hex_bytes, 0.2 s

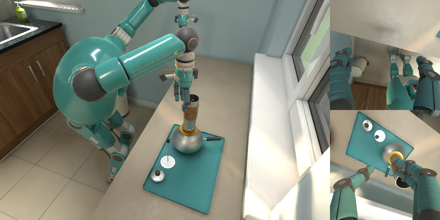R 63 460 554, 0 100 0, -19 0 98, 42, tips 0 -31 146, 12 29 147, -12 28 147. L 96 457 1106, 0 100 0, -15 0 -99, 126, tips 0 75 145, 12 -74 147, -12 -74 147. Base. Camera 792, 0 67 74, 100 0 0

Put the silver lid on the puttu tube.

9656D1969800800800A66800800800800800800800800800800800800800800800000800800800800800800800800800800800800
